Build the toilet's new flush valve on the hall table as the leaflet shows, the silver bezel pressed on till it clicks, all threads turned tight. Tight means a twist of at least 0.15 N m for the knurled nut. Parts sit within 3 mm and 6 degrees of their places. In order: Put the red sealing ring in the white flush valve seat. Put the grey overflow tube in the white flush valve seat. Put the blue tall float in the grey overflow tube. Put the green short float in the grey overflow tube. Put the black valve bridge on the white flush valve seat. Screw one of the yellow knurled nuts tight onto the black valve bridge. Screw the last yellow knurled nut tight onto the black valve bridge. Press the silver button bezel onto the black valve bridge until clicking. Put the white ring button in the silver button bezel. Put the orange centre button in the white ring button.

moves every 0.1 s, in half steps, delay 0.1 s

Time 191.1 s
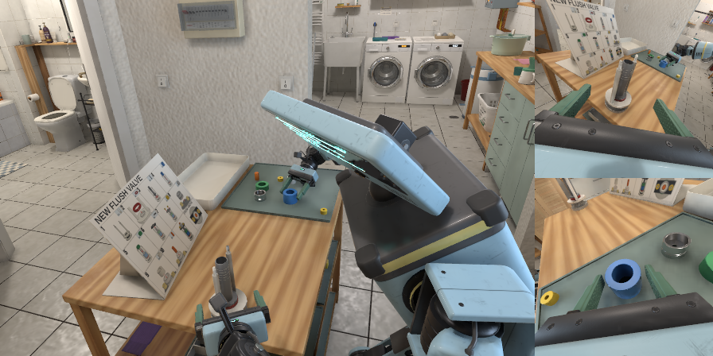C529 R511687547445550433423500563072e600629545 L472649383475529593597500526110e528627267

hold
R500500500500500500472
hold
hold
hold
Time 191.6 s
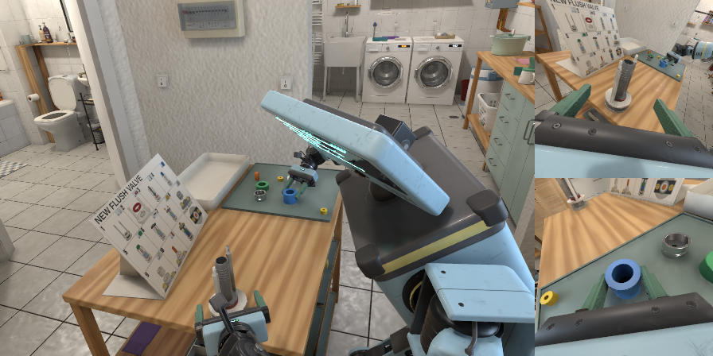C529 R511687547445550433423500563054e600629545 L472649383475529593597500526110e528627267

hold
hold
R500484500e506502499
R500466500e512500496
R501450498e515496495
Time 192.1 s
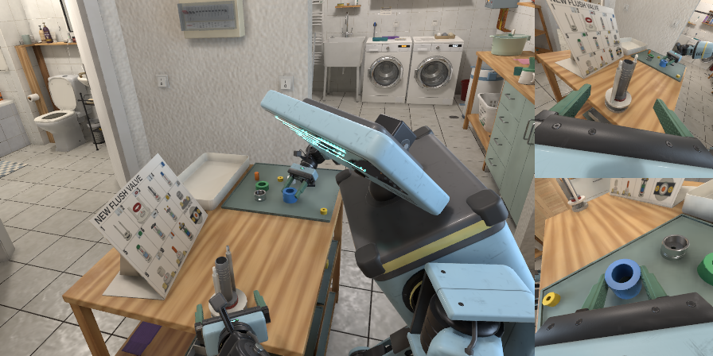C529 R511683547445550433423500563054e602629545 L472649383475529593597500526110e528627267

R500440496e515494495
R493432477500496500500
R484430453500492500500
R476442429500490500500
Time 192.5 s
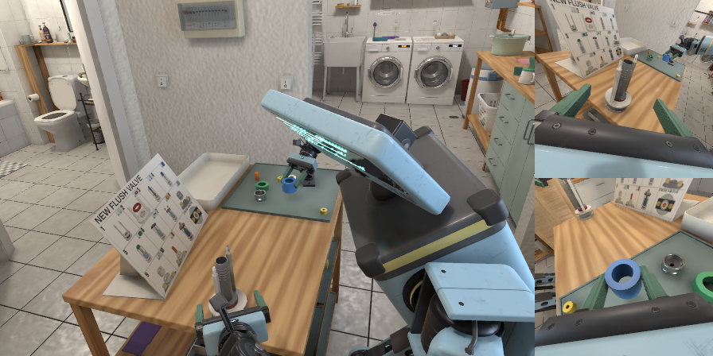C529 R509669542447550432421500561054e605626544 L472649383475529593597500526110e528627267

R469456413497488501500
R465466404497484501500
R467472402500484500500e476500509
R467474402500486500500e468506511
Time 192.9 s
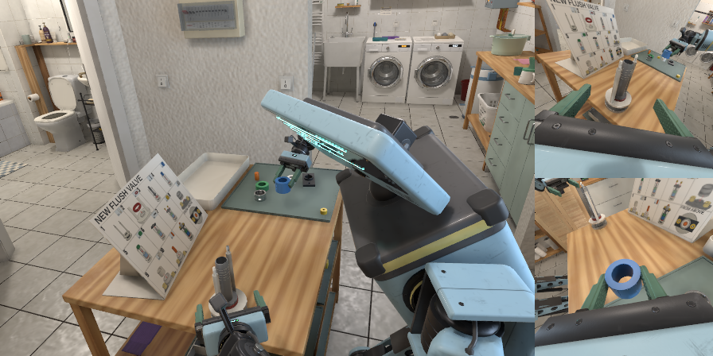C529 R502661522455550426415500553054e601625545 L472649383475529593597500526110e528627267

R467472402499486502500
R467470402499486502500
R468474403500486500500
R465474404500486500500
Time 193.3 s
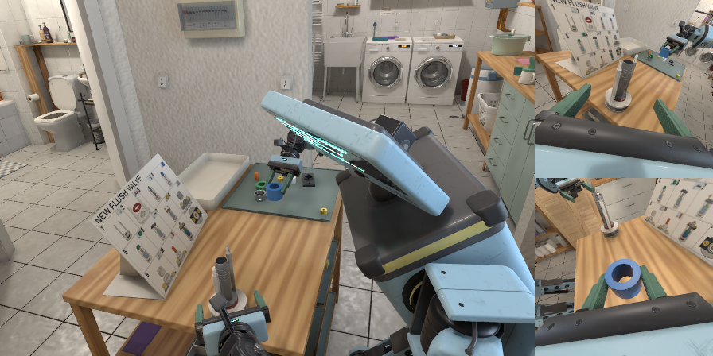C529 R494655500462550422410500543054e592625548 L472649383475529593597500526110e528627267

R465472404500486500500
R468472403498486499500
R468472403497484501500
R465472404499484502500
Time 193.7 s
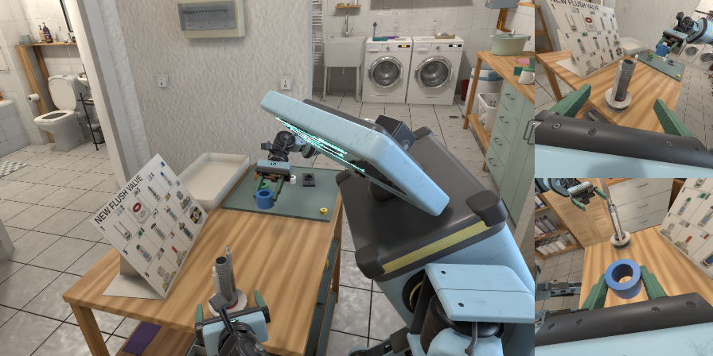C529 R487649479472550418405500533054e575626550 L472649383475529593597500526110e528627267

R465472404500486500500
R468474403500486500500e403498490
R467472405499486502500e401492481
R467472405499486502500e397488472
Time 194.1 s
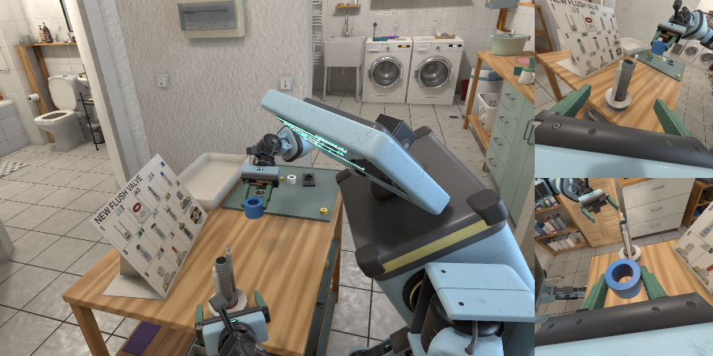C529 R480643458481550415402500522054e553626547 L472649383475529593597500526110e528626267

R467474405500486500500
R465472404500486500500
R467472405500486500500
R467472405500488500500
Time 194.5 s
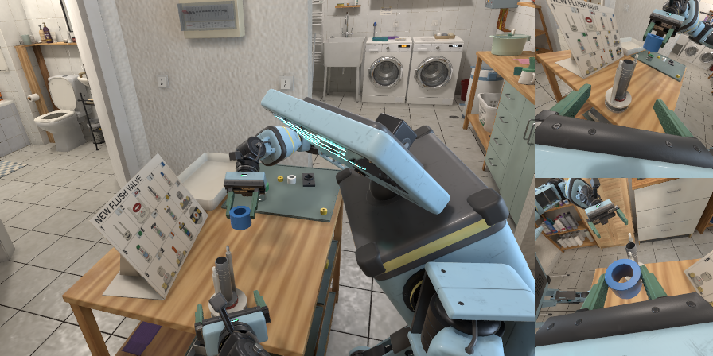C529 R472638436491550414401500511054e531624538 L472649383475529593597500526110e528626267

R467474405499488502500e414482438
R468478410499488502500e422480433
R473488422500488500500e436488440
R481506444500492500500e456498454
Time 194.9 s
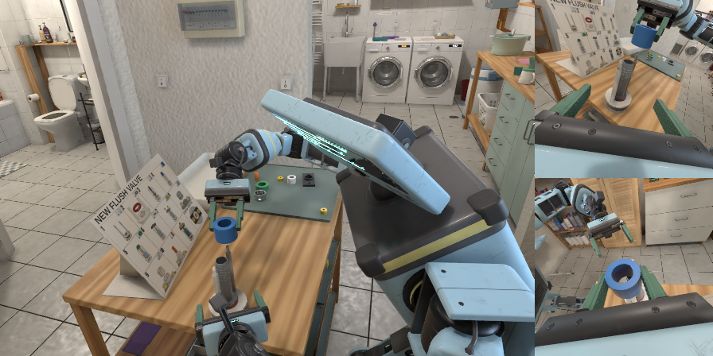C529 R465633417499550414400500501054e513621523 L472649383475529593597500526110e528626267

R487526464498496499500
R493530484497498501500
R498530496
R500518500
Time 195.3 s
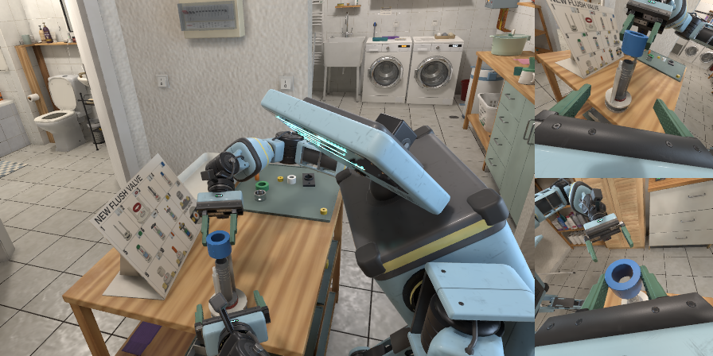C529 R464639412501549413400500499054e510624520 L472649383475529593597500526110e528626267

hold
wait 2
R500502500
R501506498
R501508498
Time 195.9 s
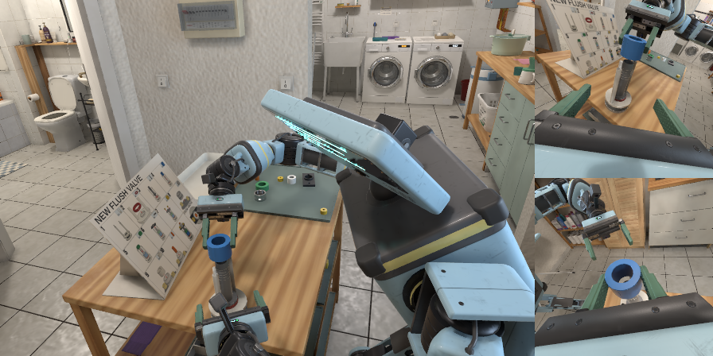C529 R464640412501550413400500499054e510624520 L472649383475529593597500526110e528626267

R501510498
R500510500
R500510500
R500510500
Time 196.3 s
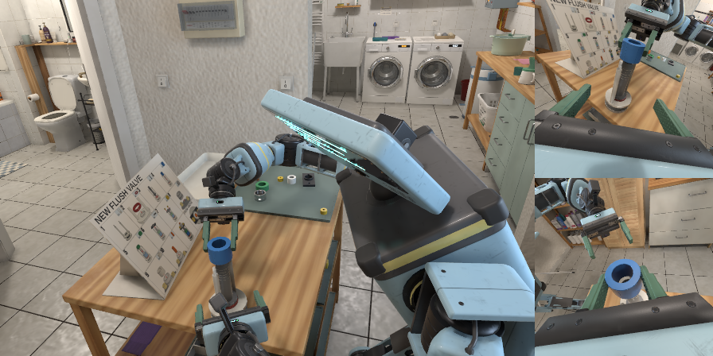C529 R464642412501549413400500499054e510626520 L472649383475529593597500526110e528626267

R500510500
R500510500
R500510500
R500510500
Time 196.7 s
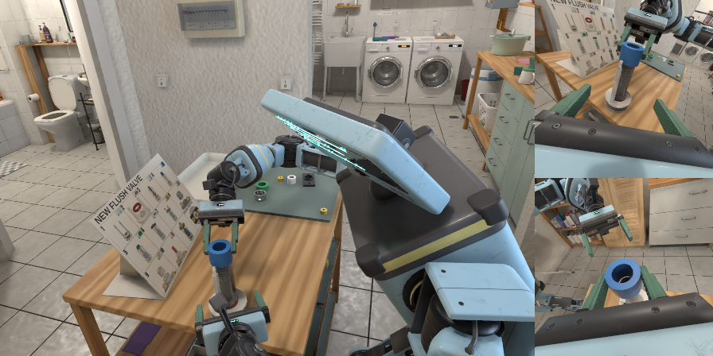C529 R464645412501549413400500499054e510627520 L472649383475529593597500526110e528626267

R499510502
hold
R500502500
hold
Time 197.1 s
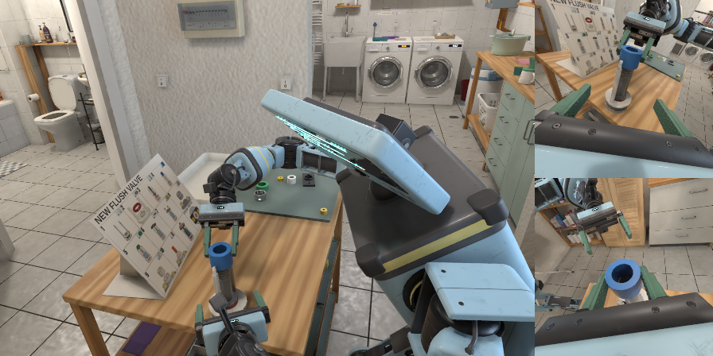C529 R464646412501549413400500499054e510627520 L472649383475529593597500526110e528626267

hold
R500500500
R500504500
R500512500
R500522500
R500528500
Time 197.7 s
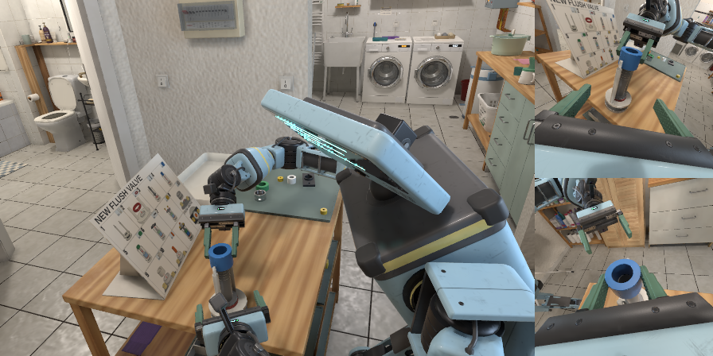C529 R464648412501549413400500499054e510629520 L472649383475529593597500526110e528626267

R500536500
R500544500
R499552502e502520501
R499560502e503522502
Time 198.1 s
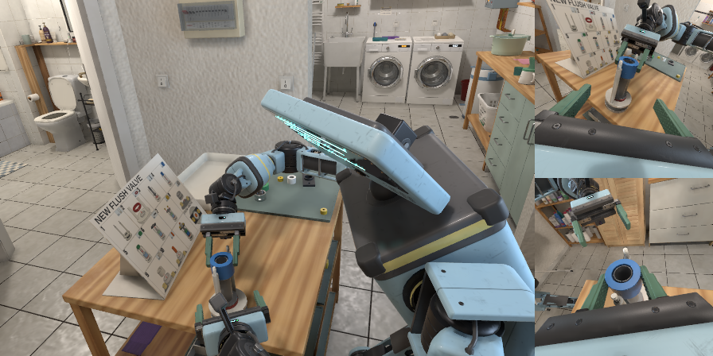C529 R464657412501549413400500499054e511633520 L472649383475529593597500526110e528627267

R500560500
R498552499
R500540500
R500530500
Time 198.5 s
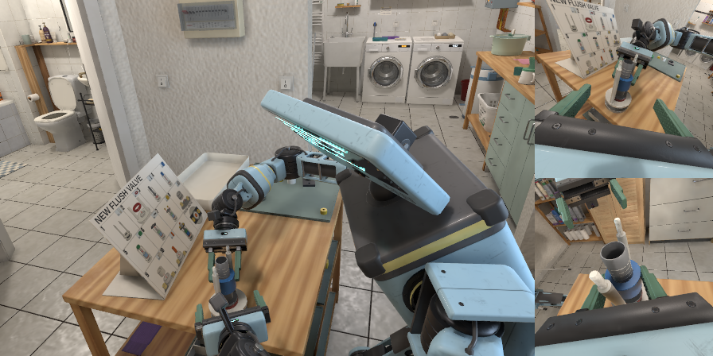C529 R464669412501549413400500499054e511639520 L472649383475529593597500526110e528627267

R500524500
R500520500
R500516500
R500512500
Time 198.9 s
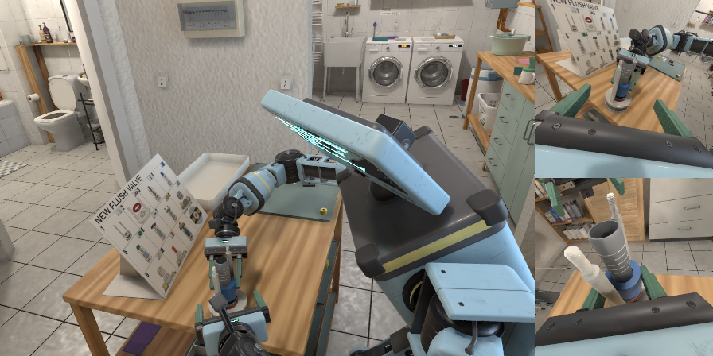C529 R464674412501549413400500499054e511641520 L472649383475529593597500526110e528627267

R499508502
hold
hold
R500500500500500500526
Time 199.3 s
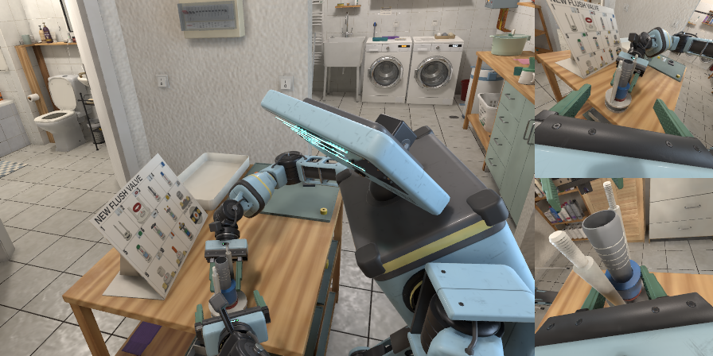C529 R464675412501549413400500499054e511642520 L472649383475529593597500526110e528627267

hold
hold
hold
R500498500
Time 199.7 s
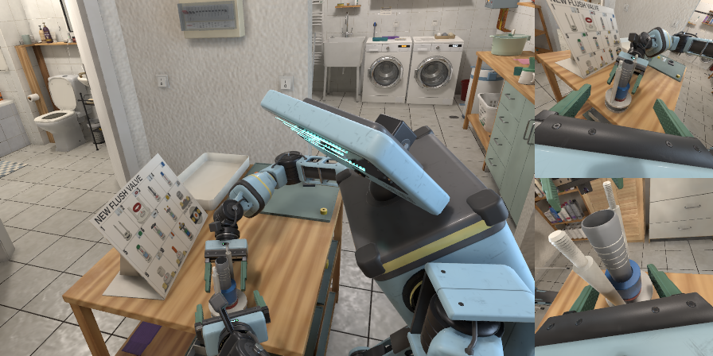C529 R464675412501549413400500499080e511642520 L472649383475529593597500526110e528627267

R500484500
R502464501
R502446501
R500434500
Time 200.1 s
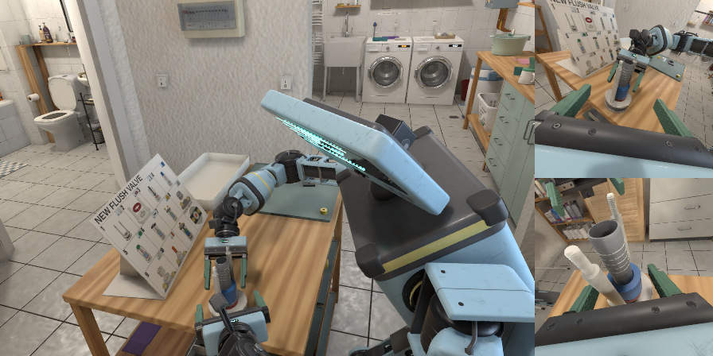C529 R464670412501549413400500499080e511638520 L472649383475529593597500526110e528627267

R501416498e494452501
R502402501e494444499
R501396506e499444502
R503402518503502499500e504450505
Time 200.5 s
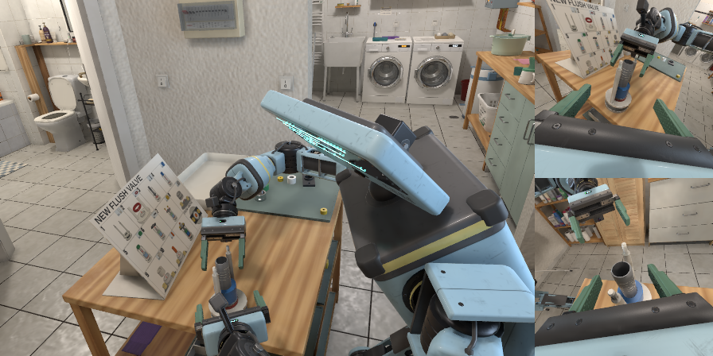C529 R464651412501550413400500499080e511627521 L472649383476529593597500526110e528627267

R504438554512508500500e529456530
R507478591517514499500e553468551
R510508610520516498500e565482559
R509522611520516498500e567490555
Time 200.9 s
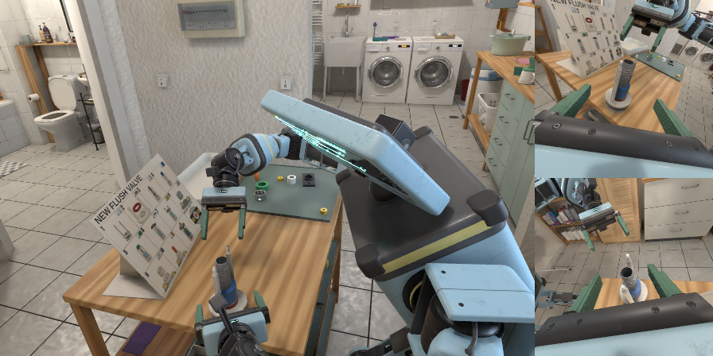C529 R465640426495557418400500507080e520620530 L472649383475529593597500526110e528627267

R510526610521516496500
R510526610521518496500
R510526610521518496500
R510526610522516495500
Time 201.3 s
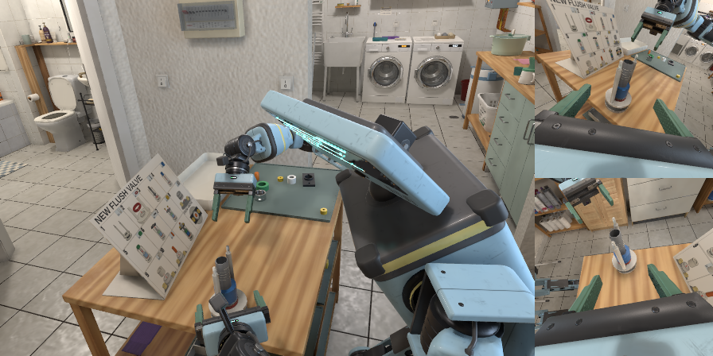C529 R467645451486569429402500520080e535620540 L472649383475529593597500526110e528627267

R509526611522516495500
R511528612522516495500e556502523
R511526612520518494500e554500519
R511524612520518491500e549502516
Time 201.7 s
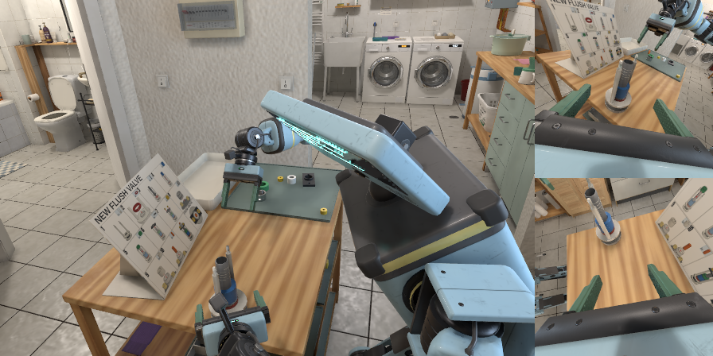C529 R470651475481580443405500532080e547621545 L472649383475529593597500526110e528627267

R512526611520516491500
R512526611521516492500
R512526611520518491500
R512524613520518491500
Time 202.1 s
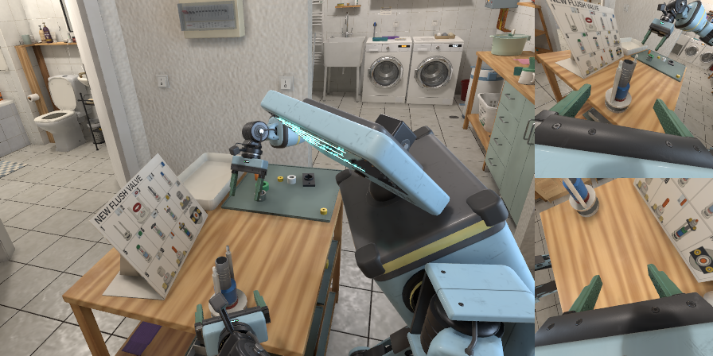C529 R473657500479588458410500544080e556623548 L472649383475529593597500526110e528627267

R512524613521516489500
R513524612519516488500
R513524612519518488500
R513524612519518488500
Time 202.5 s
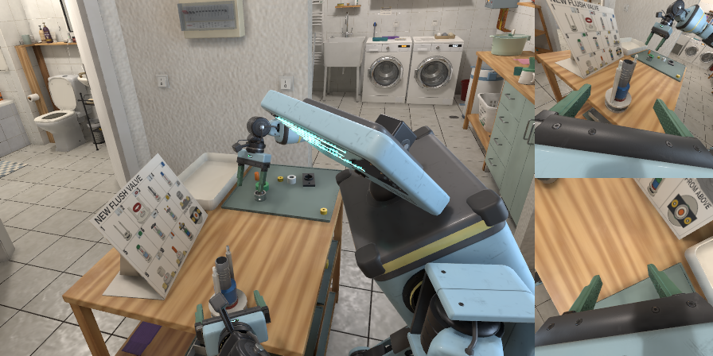C529 R476662524483595473417500555080e561624549 L472649383475529593597500526110e528627267

R513524612517518487500
R513524612517518487500
R513524612517516487500e491496499
R514524610516516486500e484494499
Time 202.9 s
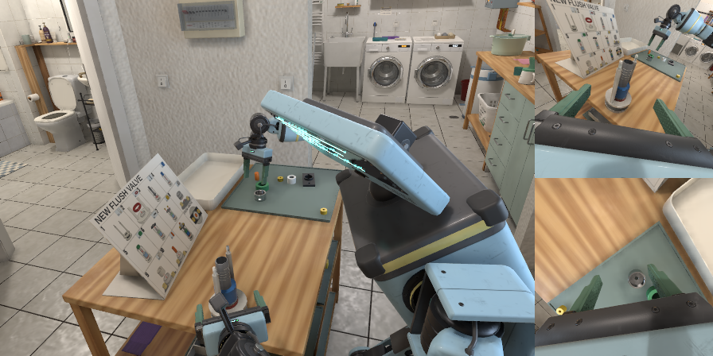C529 R479667549489599487425500566080e560624549 L472649383475529593597500526110e528626267

R513524604516516486500e478496498
R511526593515514488500e474500496
R508530571510510492500e478502498
R505536545506506494500e485504498
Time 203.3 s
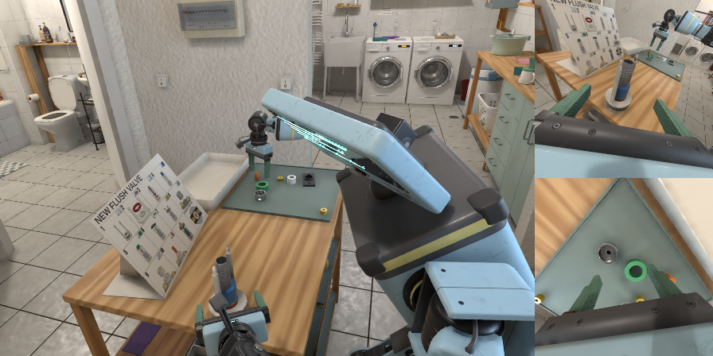C529 R482672570498600498433501574080e556624548 L472649383475529593597500526110e528626267

R501536522504504498500e493504500
R499530506503502499500
R498518499
hold
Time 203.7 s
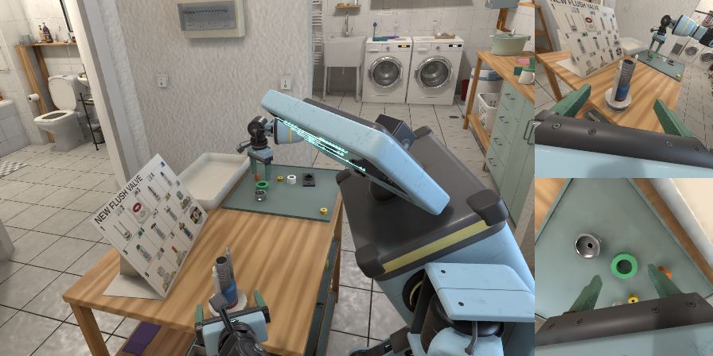C529 R483679575500600500435500576080e555625548 L472649383475529593597500526110e528627267

hold
hold
R501514503500500500492
R502528504
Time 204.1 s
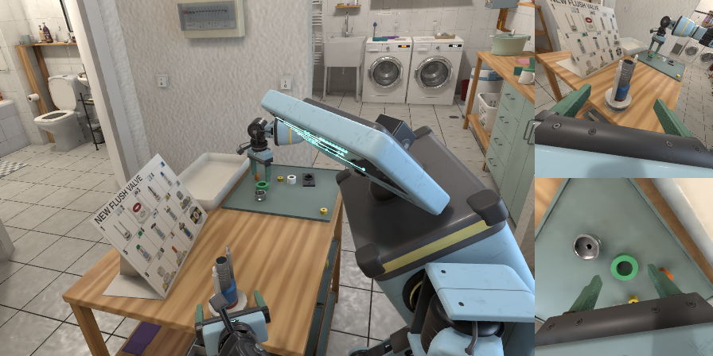C529 R483681575500600500435500576072e555625548 L472649383475529593597500526110e528627267

R502534504
R502534501
R502530501
R502524501
